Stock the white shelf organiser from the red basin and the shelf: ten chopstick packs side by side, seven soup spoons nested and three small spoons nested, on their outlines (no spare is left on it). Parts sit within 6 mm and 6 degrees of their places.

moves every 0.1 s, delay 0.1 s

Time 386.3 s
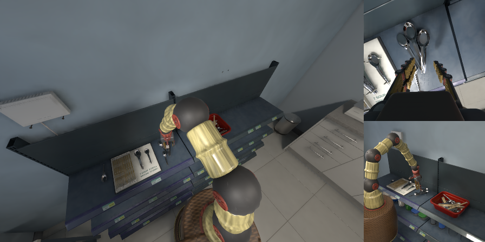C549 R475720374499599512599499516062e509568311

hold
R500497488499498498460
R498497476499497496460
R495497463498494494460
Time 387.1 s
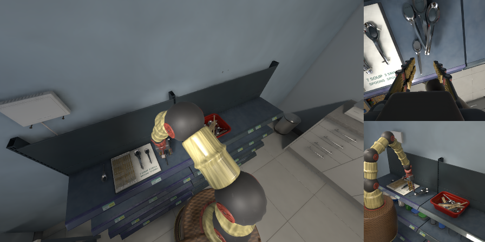C549 R471719349512599508594486530047e503564300

R499509472497495495500
R502515485
R503515494
R503509498
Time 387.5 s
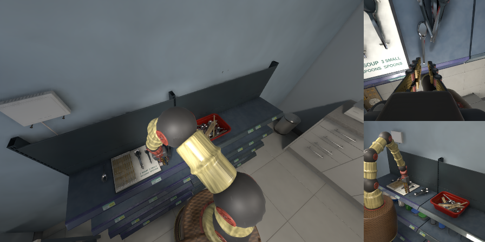C549 R471725342517598506592482534019e499567299

hold
hold
hold
hold
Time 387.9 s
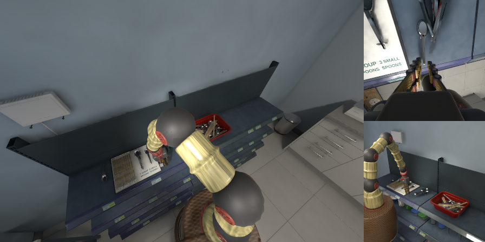C549 R471726341516598506592483534019e498567299

hold
hold
hold
R502506501501500500500
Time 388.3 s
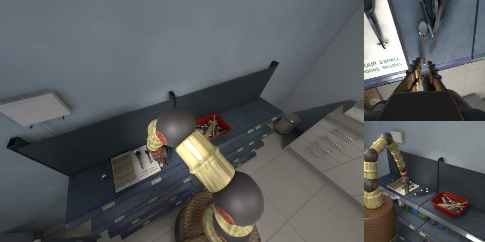C549 R471726341516598506592483534019e498567299

R502514502
R503519501501500500500
R503517501
R504513500
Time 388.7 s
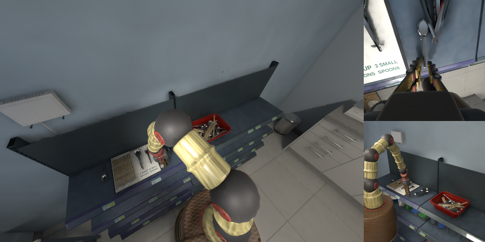C549 R472733342517598507592482534019e496572302

R503508500
R503504499
hold
R502501499500500500482
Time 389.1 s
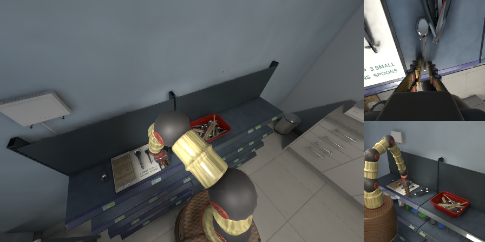C549 R472735343516598507592482534019e495574304

hold
hold
hold
R502501499501500499500
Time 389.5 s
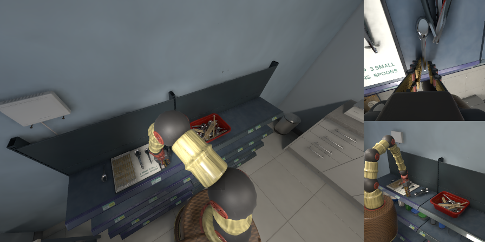C549 R472735343516598507592483534018e495574304

hold
hold
hold
hold
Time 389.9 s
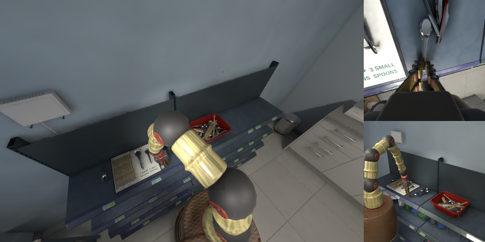C549 R472736343517598507592482534009e495574304

hold
hold
hold
R498492497
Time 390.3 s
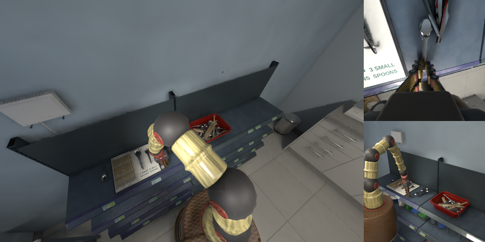C549 R472736343517598507592482534009e495574304

R494483497500500501500
R495469499497500507500
R502461501494502513500
R509465506495511513500
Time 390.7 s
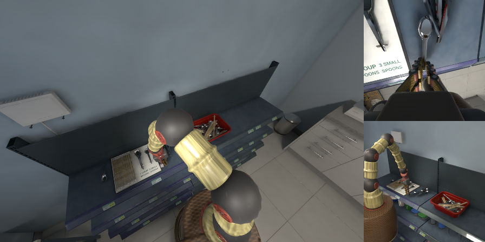C549 R471725342508600504594491534009e502566301

R513476509497521509500
R512486510498529504500
R510489510500532501500
R511492509500533500500
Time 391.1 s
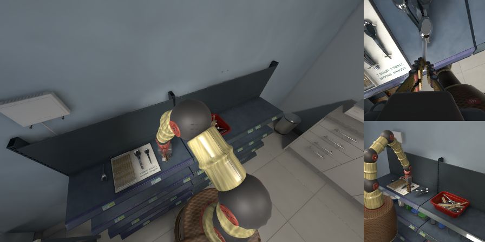C549 R474718346500600500600500497009e508561301

R514493509500533500500
R517494510500533500500
R518494512501533500500
R517495512501533500500
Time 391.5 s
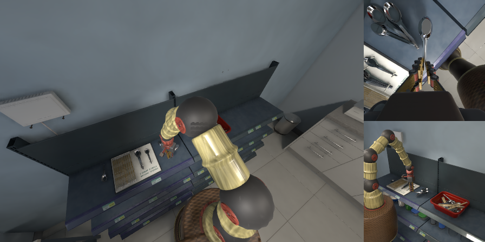C549 R481716351500600500587500450009e513560303

R516495511501533500500
R515495511500533500500
R515495510502531501500
R511498506510522506500
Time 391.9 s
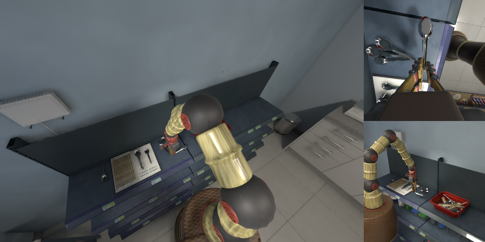C549 R486715356499600501555501416009e516559304

R507500500520512512500
R505501494526506515500
R504502493529504517500
R503503495529503517500
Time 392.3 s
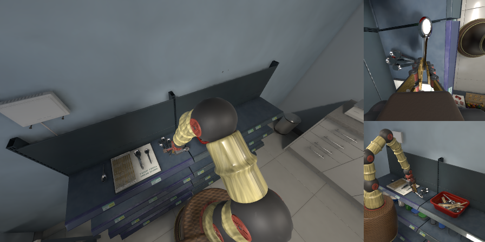C549 R488716356482592534539538416009e522557295

R502504497529503517500
R502505498528503518500
R502505497528503519500
R502505496529502519500
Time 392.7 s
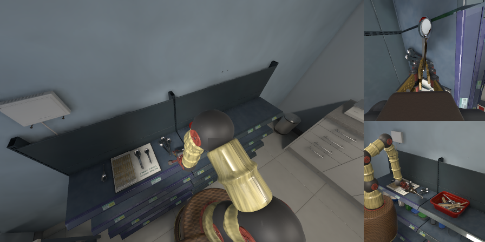C549 R488719356464565567520576438009e520571298

R503506496529502518500
R503508496529501519500
R502508496528501519500
R503508495525501516500
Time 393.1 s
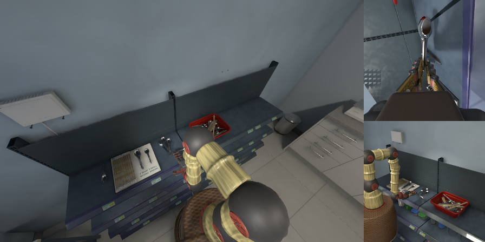C549 R488722356454522586495596472009e515603306

R503507495521500513500
R502506496516500511500
R502506497512500508500
R502507498507500505500
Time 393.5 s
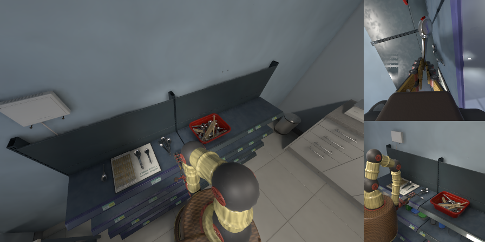C549 R489725354453493588479598496009e514628309

R502510498503500502500
R502509498e492516512
R501504498500500500500
hold
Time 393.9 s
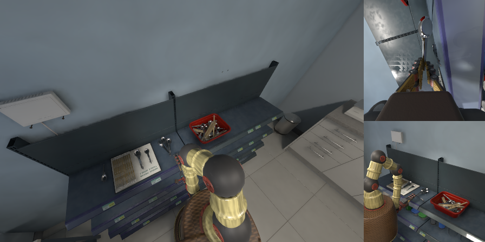C549 R489729354453490588477597499009e512634312

R501498500
hold
R502498499500500500511
hold
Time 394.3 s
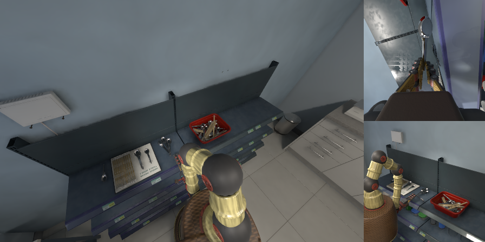C549 R489729354453490588477597499009e512634312

hold
hold
R501499499
hold
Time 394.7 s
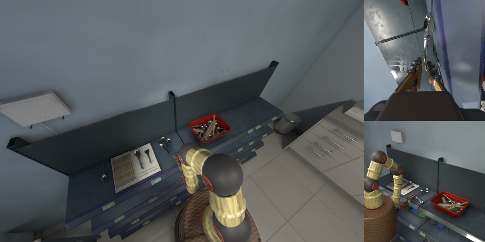C549 R489729354453490588477597499020e512634312

hold
hold
R501498500498500499500
R501499500494500496500
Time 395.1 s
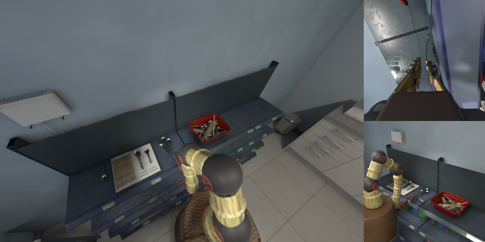C549 R489729354453491588478597498020e512634312

R501500500489500492500
R501501499484500488500
R500502500479499486500
R500503500476499484500
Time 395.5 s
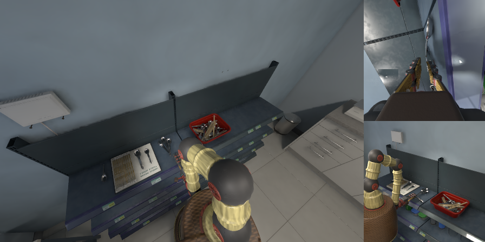C549 R489730354453518587493597476020e512616312

R501502500475499482500
R501500501474498482500
R500498501473498482500
R500498502473498482500
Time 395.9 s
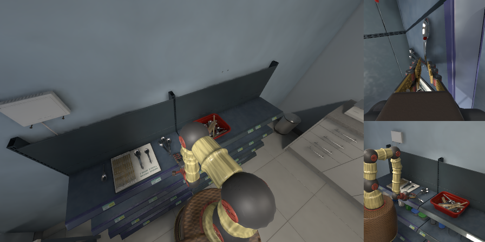C549 R489731355461558571517581443020e514587309

R500495502473498482500
R499490503473497483500
R499485504473497483540
R501484504472497483500
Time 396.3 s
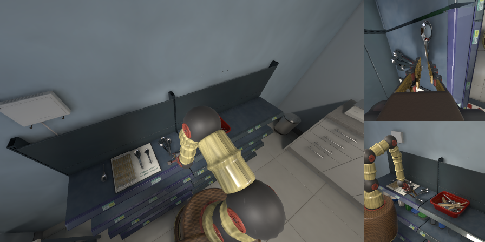C549 R488728356478588542536547420020e517566304

R507485506473497485500
R516488509476497487500
R522491510481497489500
R520494509486498492500
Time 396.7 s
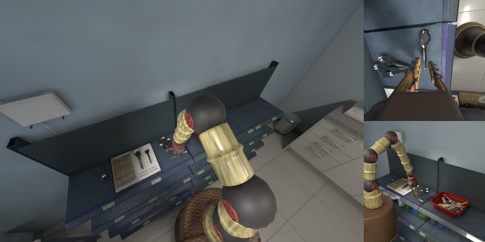C549 R494723358495600509546510412031e519562308

R514496505491499495500
R507498502
hold
hold
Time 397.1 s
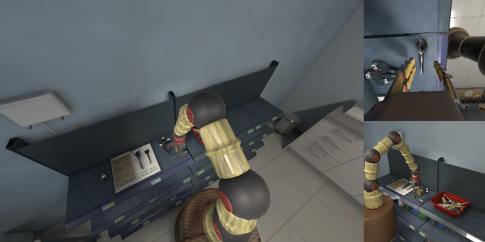C549 R497723359500600500547500412060e519563311

hold
hold
hold
hold
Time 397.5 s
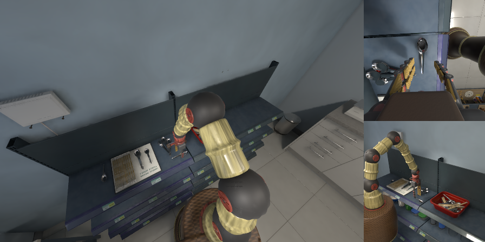C549 R497723359500600501547501412060e519563311

R501499499
R501499499e493499513
hold
hold
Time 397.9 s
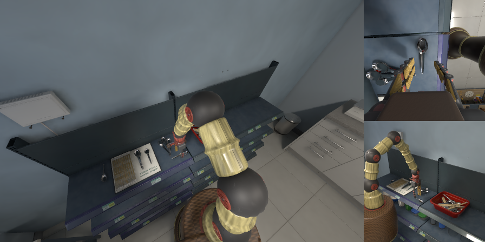C549 R497723359500600501547501412060e518562312

R501499500500500500500
hold
R500502500499501499463
R496510501497503498500
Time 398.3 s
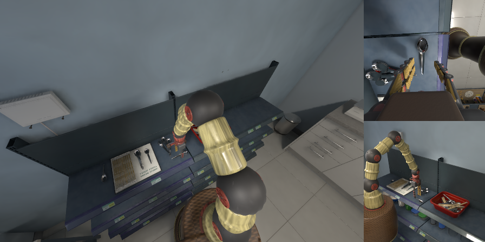C549 R496724360500600500546500411060e518563313

R494518503497504497500
R495523502497504497500
R498521500
R501515499
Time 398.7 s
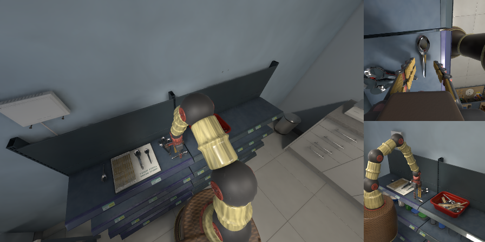C549 R494733360504600495542494409048e513571319

R502508498
Re495505510
hold
hold
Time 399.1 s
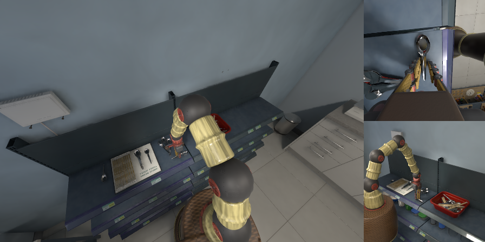C549 R494735361504600496542495409023e512572321

R501499499500500500485
hold
hold
hold
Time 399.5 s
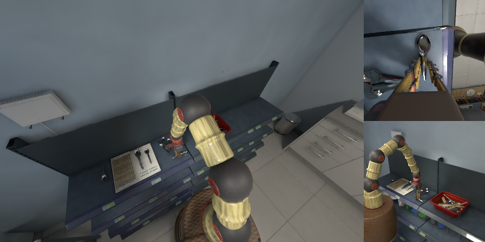C549 R494735360504600496542494409023e512572321

hold
hold
R501499500
hold
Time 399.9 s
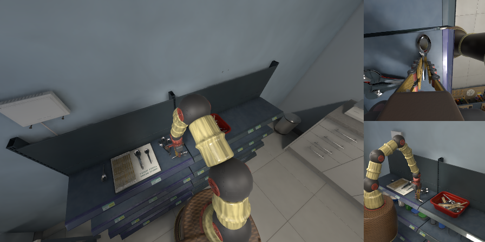C549 R494735360504600496542494409013e512572321

hold
hold
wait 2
R501489499
R500478499
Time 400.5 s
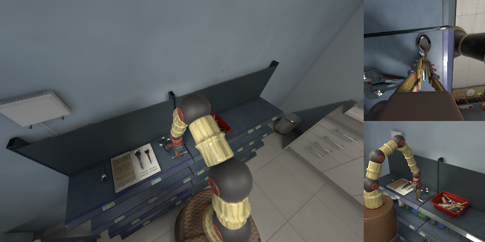C549 R494735360504600496542494409012e513571321

R495465500503500501500
R490461499505497502500
R483467498504486502500
R478480499501475500500
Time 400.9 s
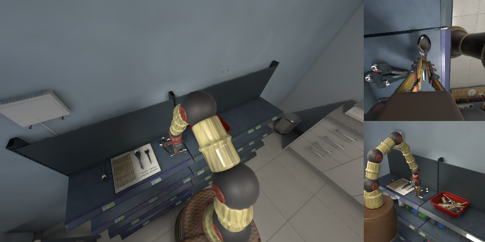C549 R491722360502600501545500411012e514561311

R472490500500469500500
R468494501500468500500
R466495500500468500500
R466494498500469501500
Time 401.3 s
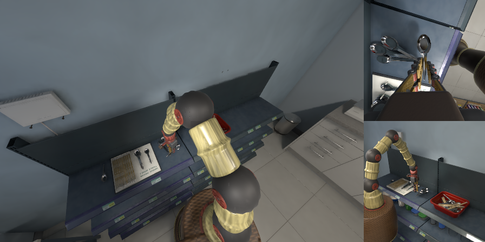C549 R479718361502600502579499439012e508562309

R466494498500469501500
R467494498500468501500
R466494499500468501500
R466494499500469501500
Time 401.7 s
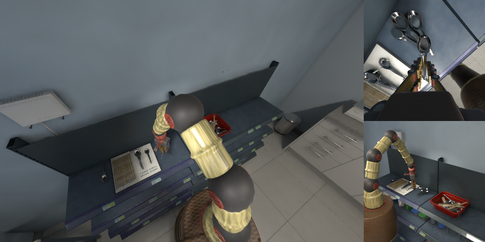C549 R464716360501600503598500481012e502563308

R466495499500469500500
R466495499500468500500
R470497499500470501500
R475499499500473501500
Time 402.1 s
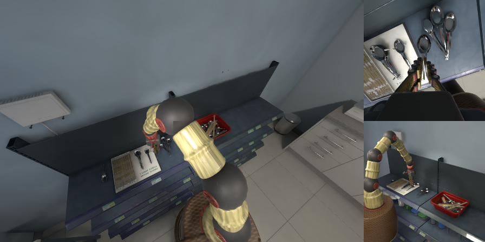C549 R449715360500600503596499527012e495566307

R482504498500481501500
R487508499500488501500
R494513499
R498513499
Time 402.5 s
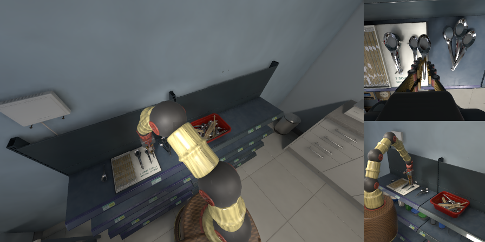C549 R442718360499600502587500550012e491570309

R500508499
R501502499
hold
hold
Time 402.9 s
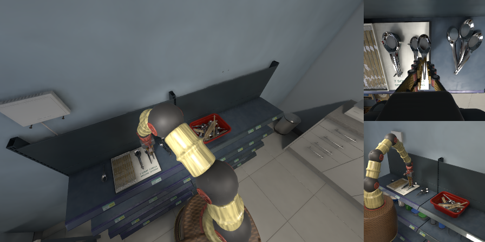C549 R441721360498600502587500550012e491572309

hold
hold
R494499496499500497500
R487500493497499495500
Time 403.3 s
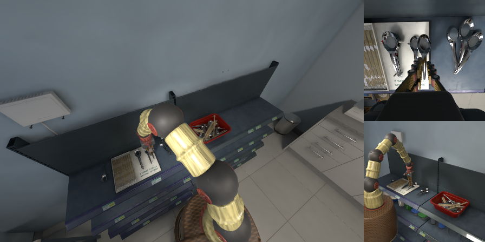C549 R441721360499600502587500549012e489572309

R483504491496499494500
R485508491496500495500
R492513494498500497500
R499515498
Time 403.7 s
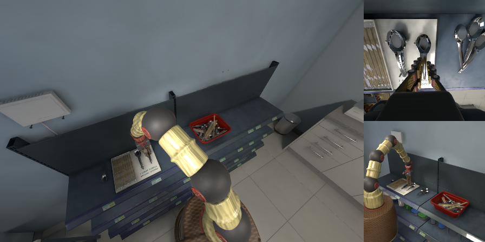C549 R435724357507600497586496550012e483579310

R503514499
R503509499500500500510
R501503499
hold
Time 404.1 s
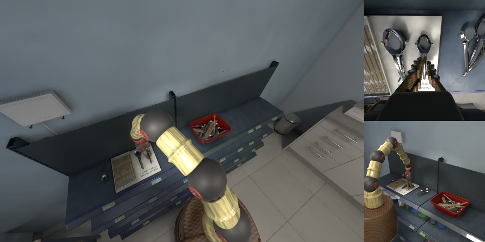C549 R434730357508600496586495551012e481582312

hold
hold
hold
hold
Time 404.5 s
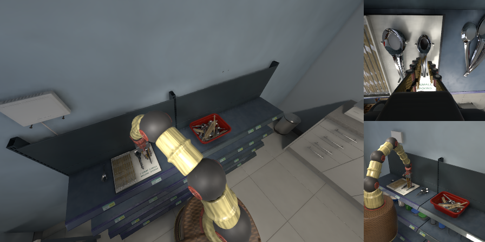C549 R434730357508600496586495551023e481582312

hold
hold
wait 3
R501489498
R502479500500500501514
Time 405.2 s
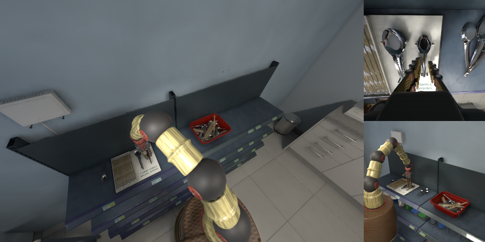C549 R435729356508600496586495551023e482581311

R507471505500502502500
R515470512499504504500
R526479525499508508500
R535491536498512512500
